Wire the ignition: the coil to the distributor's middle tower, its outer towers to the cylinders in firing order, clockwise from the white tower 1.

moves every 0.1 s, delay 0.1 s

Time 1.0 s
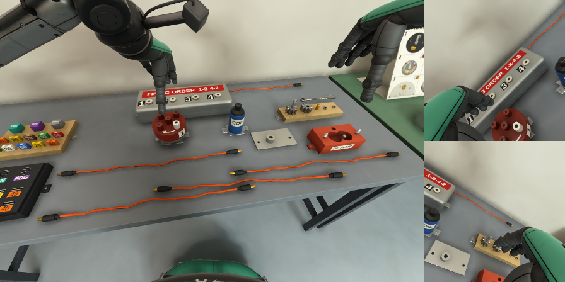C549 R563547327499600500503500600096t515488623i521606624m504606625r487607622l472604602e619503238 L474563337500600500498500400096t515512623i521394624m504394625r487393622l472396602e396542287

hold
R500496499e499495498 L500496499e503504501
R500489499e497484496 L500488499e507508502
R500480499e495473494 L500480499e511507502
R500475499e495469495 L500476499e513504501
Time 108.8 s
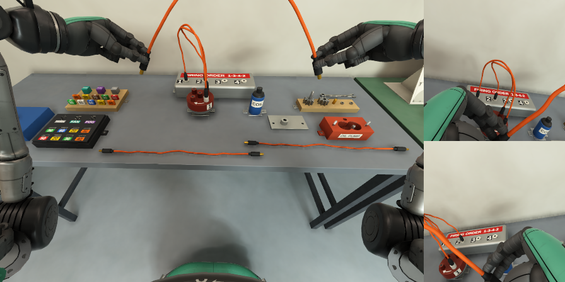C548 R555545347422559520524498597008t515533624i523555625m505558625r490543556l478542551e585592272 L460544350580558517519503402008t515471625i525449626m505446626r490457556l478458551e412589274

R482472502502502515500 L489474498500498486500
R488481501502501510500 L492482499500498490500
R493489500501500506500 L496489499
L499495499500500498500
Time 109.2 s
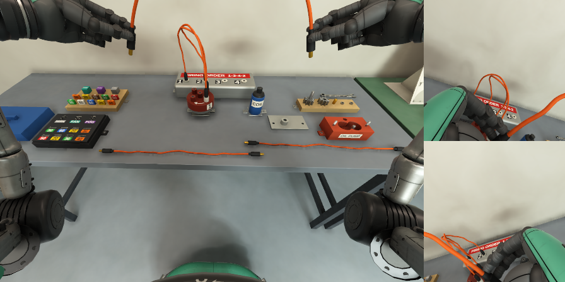C548 R548534348413544523526500597008t515533624i523555625m505558625r490543556l478542551e578591277 L456534350588543520522500403008t515471625i525449626m505446626r490457556l478458551e414589276

R500499500500500501500
hold
hold
hold
B505498500
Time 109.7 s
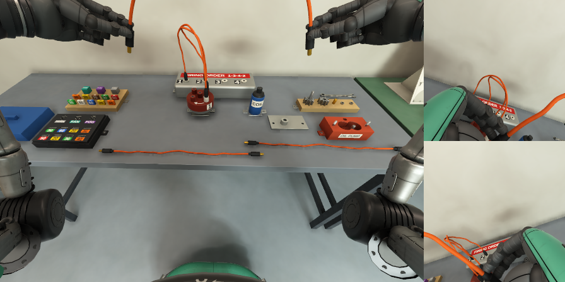C548 R547533348412542523526500597008t515533624i523555625m505558625r490543556l478542551e577591277 L456533350588542520522500402008t515471625i525449626m505446626r490457556l478458551e414589277

B514496500
B525493500
B532491500
B535490500
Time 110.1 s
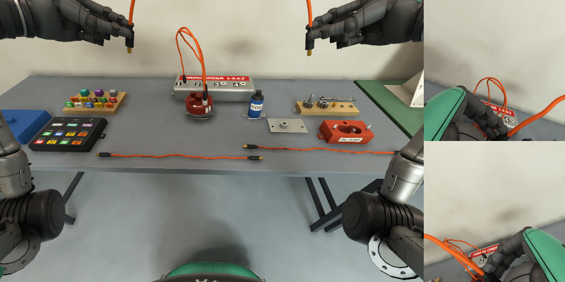C548 R548533348413543523526500597008t515533624i523555625m505558625r490543556l478542551e577591277 L456533350588542520522500402008t515471625i525449626m505446626r490457556l478458551e414589276

B533491501
B527493501
B517495500
R498497495
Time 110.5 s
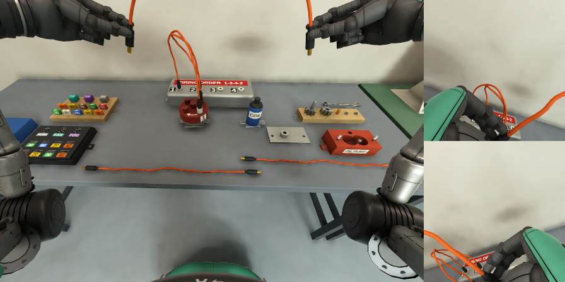C549 R547534348412543523526501597008t515533624i523555625m505558625r490543556l478542551e577590275 L456533349588543519522499402008t515471625i525449626m505446626r490457556l478458551e414589274

hold
hold
hold
hold
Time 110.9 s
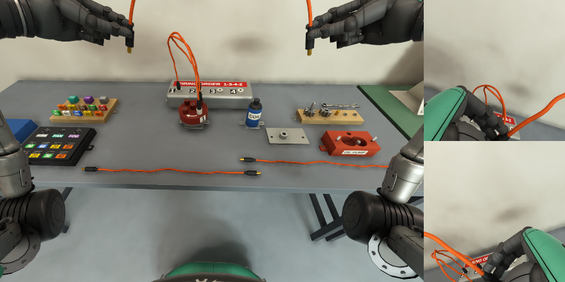C548 R547533348413543523526500597008t515533624i523555625m505558625r490543556l478542551e578591278 L456533350588542520522500402008t515471625i525449626m505446626r490457556l478458551e415589277

hold
hold
hold
hold
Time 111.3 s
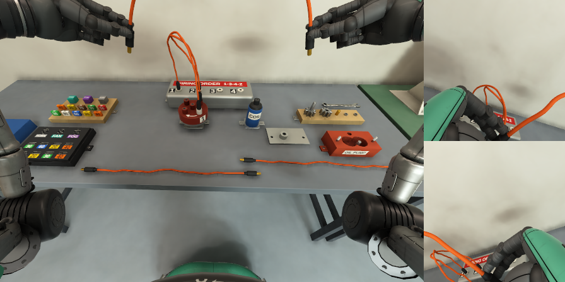C548 R547533348413543523526500597008t515533624i523555625m505558625r490543556l478542551e577591277 L456533350588543520522500402008t515471625i525449626m505446626r490457556l478458551e414589276

R500504504500499501500 L500502501
R501510511500498502500 L502507505
R502518521501496505500 L503513509500501501500
R503525529502495507500 L504517512
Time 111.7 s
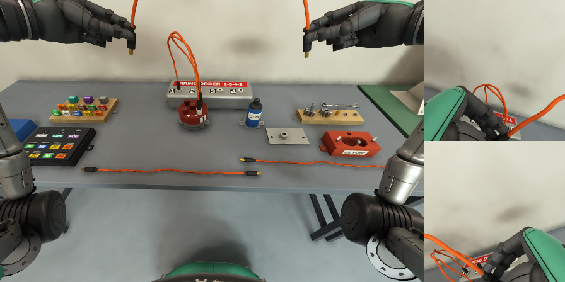C548 R548536351411541521524501597008t515533624i523555625m505558625r490543556l478542551e577591277 L457535351588543520522500402008t515471625i525449626m505446626r490457556l478458551e415589276

R502531536502493509500e495507494 L505521514500501501500
R503535540502493509500e501503496 L506524516
R503536542502493509500 L506524516500501501500
R503536542502493510500 L506524516
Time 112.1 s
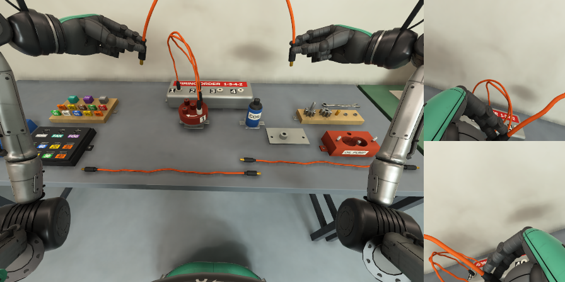C548 R548548365405530513514501599008t515533624i523555625m505558625r490543556l478542551e575594275 L459543357588544518520500402008t515471625i525449626m505446626r490457556l478458551e417592274

R501535541502493510500e501491510 L505524516500501501500
R501536538501494509500e504488512 L505525517500501501500
R500535530501495507500 L505525517500501501500
R496534522501496505500e498493509 L506524516500501501500
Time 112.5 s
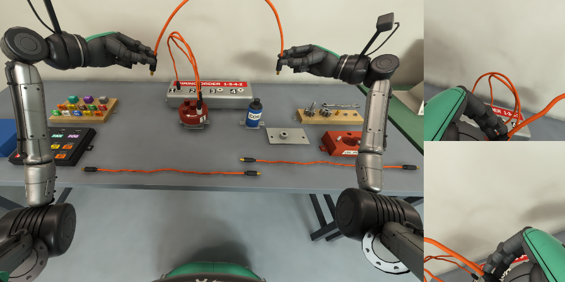C548 R548563381402517504504501600008t515533624i523555625m505558625r490543556l478542551e575590279 L461554363588545516518500402008t515471625i525449626m505446626r490457556l478458551e419594272

R492533513e501499501 L505524516500501501500
R491533506e499505495 L505524515500501501500
R490531501e496507493 L505522514500501501500
R491528500e497507493 L505519513500501501500
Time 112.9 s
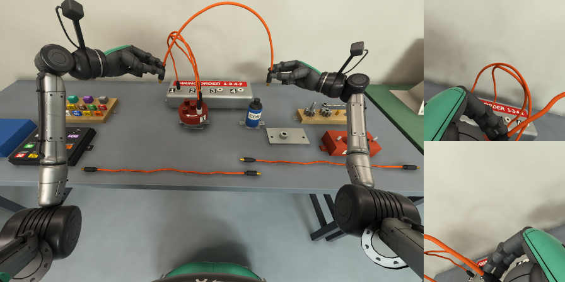C548 R545576385401514501501500600008t515533624i523555625m505558625r490543556l478542551e574589281 L463563370588546515517500401008t515471625i525449626m505446626r490457556l478458551e421595272

R493520500e501504495 L503514510
R496514500e503503496 L502509507
R498505500e502501498 L501504503500500500500
Re501500499
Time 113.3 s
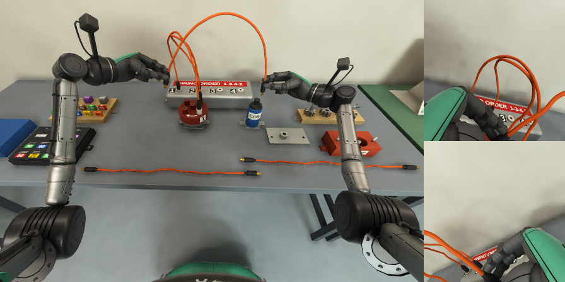C548 R543584385401514501501500600008t515533624i523555625m505558625r490543556l478542551e574591278 L464569374587547514516500401008t515471625i525449626m505446626r490457556l478458551e423596273

hold
hold
hold
hold
R500500500501500501500
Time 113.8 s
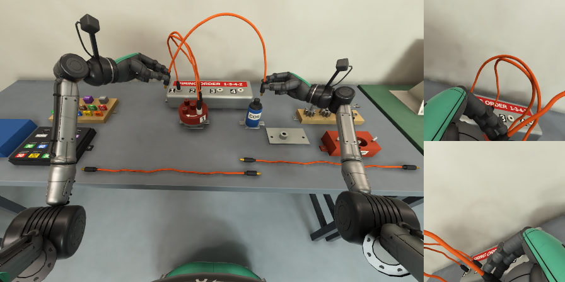C548 R542584385401514501501500600008t515533624i523555625m505558625r490543556l478542551e574591278 L464569374587547514516500401008t515471625i525449626m505446626r490457556l478458551e423596273

R498502500
R497504500501500501500
R497505501501500501500
R497505501501500501500
